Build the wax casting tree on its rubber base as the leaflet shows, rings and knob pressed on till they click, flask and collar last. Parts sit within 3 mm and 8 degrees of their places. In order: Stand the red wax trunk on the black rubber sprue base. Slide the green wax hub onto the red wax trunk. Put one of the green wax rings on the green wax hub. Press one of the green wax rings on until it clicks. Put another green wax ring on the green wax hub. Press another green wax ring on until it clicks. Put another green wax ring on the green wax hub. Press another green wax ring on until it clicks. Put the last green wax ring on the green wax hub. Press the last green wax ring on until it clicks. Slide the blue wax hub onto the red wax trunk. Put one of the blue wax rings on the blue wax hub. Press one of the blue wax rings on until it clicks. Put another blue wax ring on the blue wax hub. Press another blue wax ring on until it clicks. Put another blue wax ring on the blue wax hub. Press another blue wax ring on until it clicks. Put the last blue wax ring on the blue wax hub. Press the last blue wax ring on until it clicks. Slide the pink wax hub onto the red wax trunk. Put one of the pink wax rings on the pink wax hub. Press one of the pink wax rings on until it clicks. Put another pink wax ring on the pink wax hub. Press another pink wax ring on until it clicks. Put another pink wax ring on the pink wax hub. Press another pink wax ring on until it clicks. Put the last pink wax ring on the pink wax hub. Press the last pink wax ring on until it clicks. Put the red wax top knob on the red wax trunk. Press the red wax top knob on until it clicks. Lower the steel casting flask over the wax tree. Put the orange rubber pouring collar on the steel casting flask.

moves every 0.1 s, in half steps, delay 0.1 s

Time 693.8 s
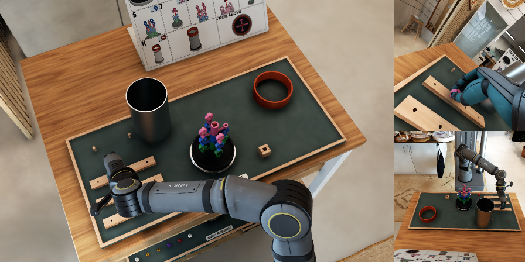C562 R443732347485598516466480592000t513533603i520545604m505546604e539672301

R505482498t501510496i499495497m499495497
R511464498t501506498i500497499m499496499
R533442504t501505499i500499500
R558430510m500496499
R584418515t500504499
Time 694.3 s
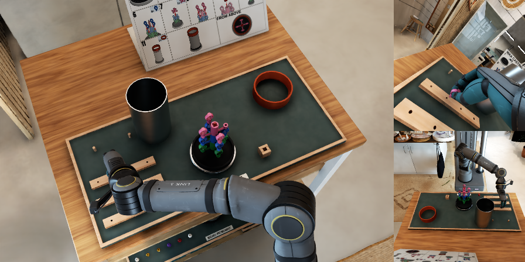C562 R445727348485598516466480592000t513534603i520545604m505545605e541671300

R602414518t500502499i500501500m500498499e574482470
R611412519t500501499e581492478
R614414520t499500500i500501501m500499500e586506494
R615418523
R617422526
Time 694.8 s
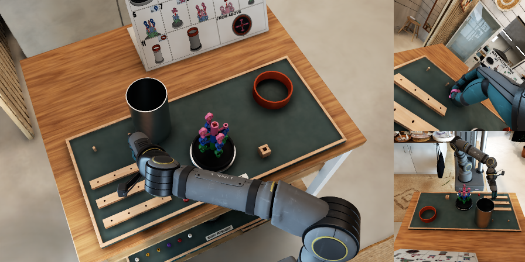C562 R463710352484597516466479592000t513533604i519546605m505544605e558666290

R618426528
R620428529e567532515
R621434532e560534517
R624442535498498499500t501500500e556536517
R625458537e549536512
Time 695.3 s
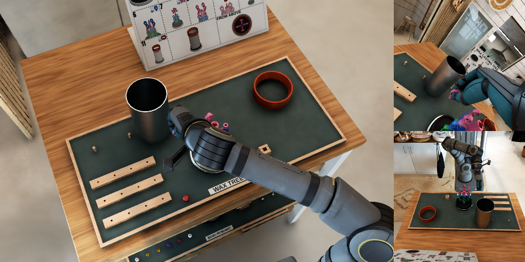C562 R487694359484597517466479592000t512532604i519546605m505544605e577671290

R622476539e545536511
R606508532e541534510
R583536523e536532507
R551554511e525524507
R526556504e513518509
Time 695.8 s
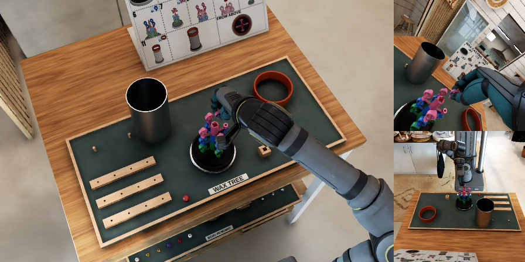C562 R511690367484597516465479591001t513532604i519546605m505544605e590679289

R510540497
hold
hold
R501502496
hold
hold
